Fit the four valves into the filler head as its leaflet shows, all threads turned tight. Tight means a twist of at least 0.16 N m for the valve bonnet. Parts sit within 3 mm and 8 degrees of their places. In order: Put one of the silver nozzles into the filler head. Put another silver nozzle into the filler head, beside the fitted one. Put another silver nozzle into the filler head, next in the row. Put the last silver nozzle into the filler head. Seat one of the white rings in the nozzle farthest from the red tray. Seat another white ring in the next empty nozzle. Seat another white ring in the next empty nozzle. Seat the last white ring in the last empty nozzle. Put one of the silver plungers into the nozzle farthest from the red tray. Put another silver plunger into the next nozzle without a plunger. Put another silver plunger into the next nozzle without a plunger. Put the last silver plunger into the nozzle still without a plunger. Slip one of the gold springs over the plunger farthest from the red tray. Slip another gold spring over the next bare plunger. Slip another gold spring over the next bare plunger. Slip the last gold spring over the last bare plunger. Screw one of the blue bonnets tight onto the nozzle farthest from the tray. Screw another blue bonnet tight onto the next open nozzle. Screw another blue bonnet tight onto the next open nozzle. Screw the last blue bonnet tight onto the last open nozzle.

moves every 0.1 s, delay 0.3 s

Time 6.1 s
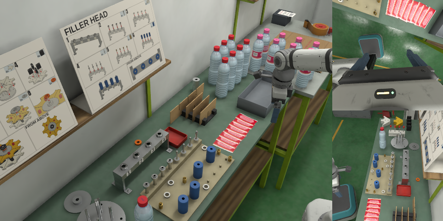C540 R603709498500600499526500597110e634615418

hold
B502500504
B509500515
B518501531
R497501500 B527501551
B534501569
R499500499 B540502585
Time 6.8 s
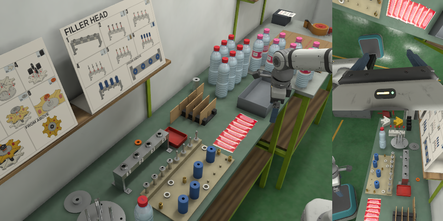C540 R600709498500600499525501597110e632615418

B545504598
R497500498 B548504607
B547504609
B546506609
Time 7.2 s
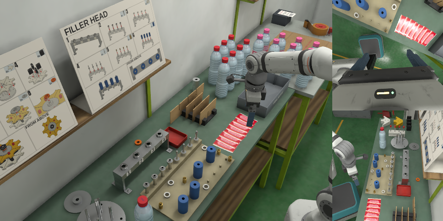C540 R573709492500600499512501599110e617615417

B542508602
B535508590
B527509572
R503499503 B521513538
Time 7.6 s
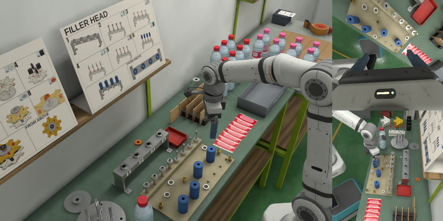C540 R534709476500600499491501600110e594615412

B510513512
R503500502
R505499504
hold
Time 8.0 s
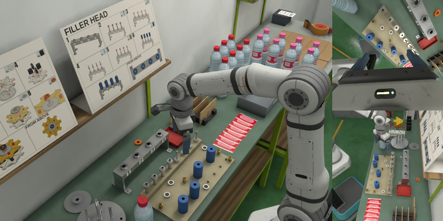C540 R510709458501600500473500596110e579615406

hold
hold
R501500500
hold
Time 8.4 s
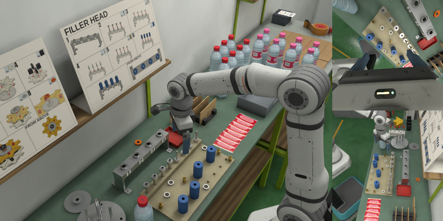C540 R511709459501600500473500596110e578615406

hold
hold
hold
R492502497500504500460 B500500500
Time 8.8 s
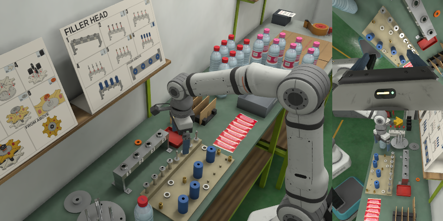C540 R511709459501600500473500596110e578615406

R483506494500508500460
R473517491500515500460
R469527489500520500460
R467537488500526500460
R466542488500530500460
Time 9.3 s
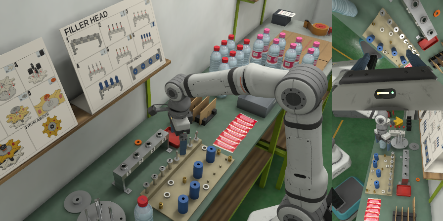C540 R508710458501600500478500598102e576615406

R467545488500531501465
R469546489500531501500
R472545490500529501500
R474543491500526500500
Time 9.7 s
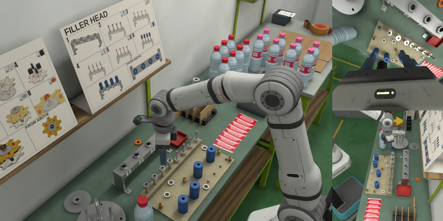C540 R495723454501600500512500599066e564619411

R479535492500519501500
R485525494500513501500
R492512497500507501500
R497504499
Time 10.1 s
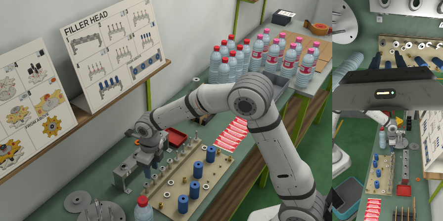C540 R484741449501600500550500587040e549627415

hold
hold
hold
R501509500
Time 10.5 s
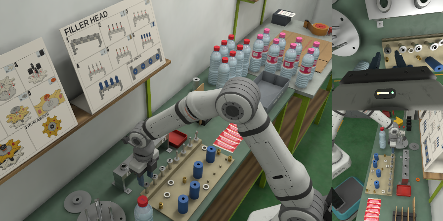C540 R479748448501600500560500580040e544630416

R501518500
R501521500
R500515501
R500508500
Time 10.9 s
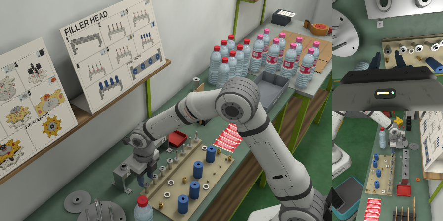C540 R480750448500600500560500580040e544631416

hold
hold
R500499500500500500460
hold
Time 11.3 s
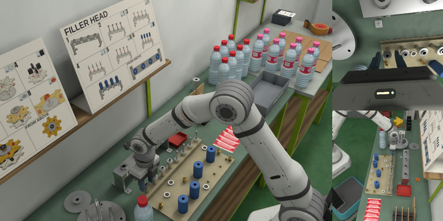C540 R480756448501600500560500580040e541633418

hold
hold
hold
hold
hold
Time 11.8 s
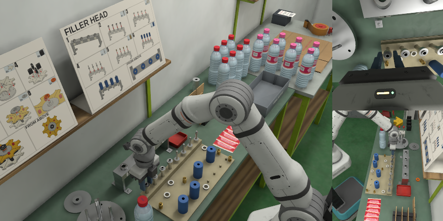C540 R480756448501600500560500580027e541633418

hold
R500494500
R500488500
R500479500
R500473501
R494464505
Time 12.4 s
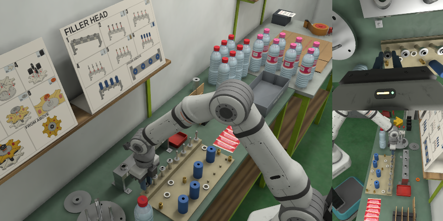C540 R480755448501600500560500580024e541633418

R487458511
R476458519
R469464525
R463473528
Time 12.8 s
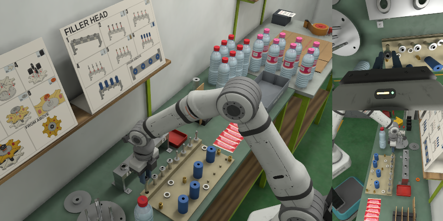C540 R479745449500600500560500580024e545630416

R463481529
R468488525
R476494519
R487497509
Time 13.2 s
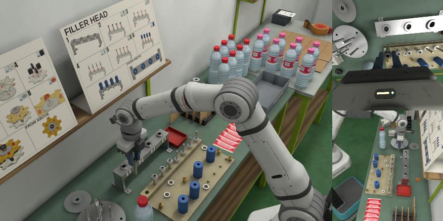C540 R467730458501600499560500580024e542633419

R496499503
R500499500
hold
hold
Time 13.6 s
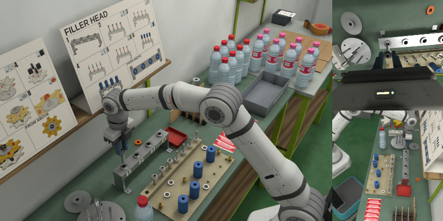C540 R457727466501600499560500580024e535640424

R500506500500499500500
R500511501
R500513501
R500510501
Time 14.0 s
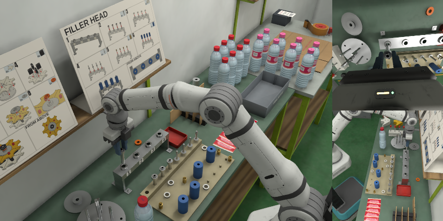C540 R457727466501600500560500580024e535640423

R500510500
R500514500
R500520500
R500525500
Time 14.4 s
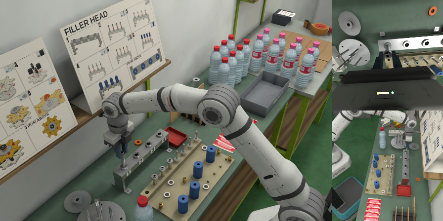C540 R457732466501600500559500581024e534641424

R500526500
R500524500
R501517499
R501510500
